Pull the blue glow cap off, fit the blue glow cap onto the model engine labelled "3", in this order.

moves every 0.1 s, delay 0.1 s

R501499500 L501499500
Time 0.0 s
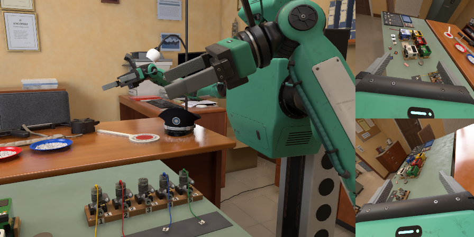C512 R433523524443519420426531560110e525541632 L494510359407537499494487599110e581569328

L501500501
L498502504499502500500
R502499501 L494506510498504499500
L491510517497507497500
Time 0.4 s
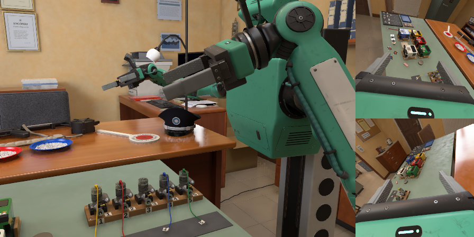C512 R433523524443520420426531560110e525541632 L493511360407538501496488599110e581569329

L488513524496509496500
L485517529496512496500
L484522535495514496500
L484526541494516495500e488500501
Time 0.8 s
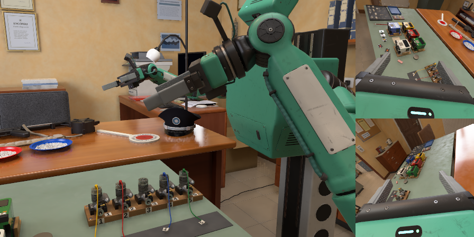C512 R433523524443520420426531560110e525541632 L486518372411544512511494599110e578569329

L486529546494518495500e488497501
L489532549494520495500e487498502
L492536552494521494500e485498502
L496538553494521494500e484498502
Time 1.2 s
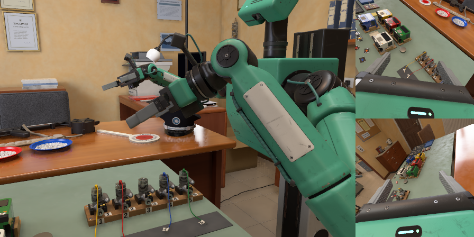C512 R433523524443520420426531560110e525541632 L479533393421553531538501593110e572568329

L501539553494521495500e485497503
L506539551495521495500e486498503
L510539548495521494500e485496502
L513538543496519494500e486495502
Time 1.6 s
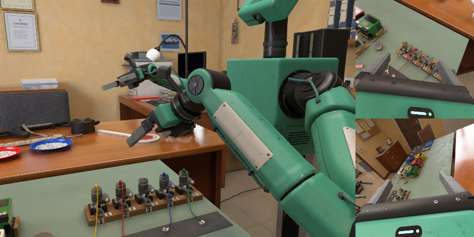C512 R433523524443520420426531560110e526541632 L480551416439563548565505576110e565567330

L516535539497518495500e489496501
L518532534497516496500e489496502
L518529528498514496500e491496501
L517524522499512496500e493497501
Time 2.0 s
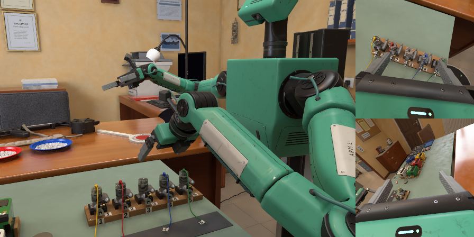C512 R433523524443519420426531560110e526541632 L486566433458570558583503556110e559565331

L515519517499510497500e494497501
L512515513499507498500e495497501
L508509507499504498500e496498501
L505504503500502499500e498500501
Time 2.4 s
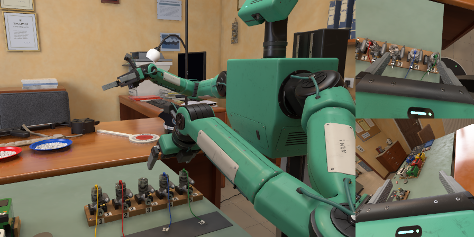C512 R433523524443519420426531560110e526541632 L491575440469573561589500545110e557563332

L502501501500501500500
hold
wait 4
L502499499
hold
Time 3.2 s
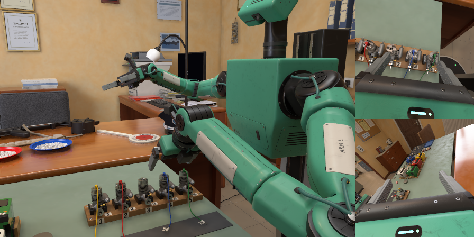C512 R433523524443519420426531560110e525541632 L492575440470573562590500544110e556563332

L502499499
hold
hold
L498503504500500500460
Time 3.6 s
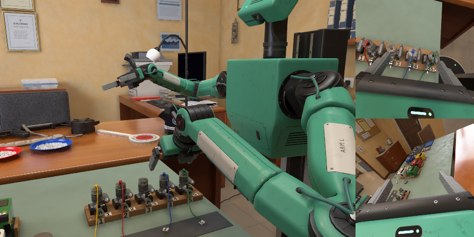C512 R433523524443519420426531560110e525541632 L492575440470573562590500544110e556563332

L495507509500500500460
L493510512500500500460
L492511513500500500460
L493511513500500500460
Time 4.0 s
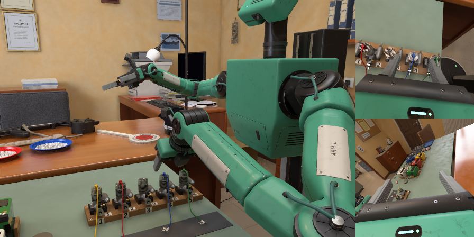C512 R433523524443519420426531560110e525541632 L489579444470573562590500544055e553566334

L494510511500500501475
L496509509
L498508507
L499505505
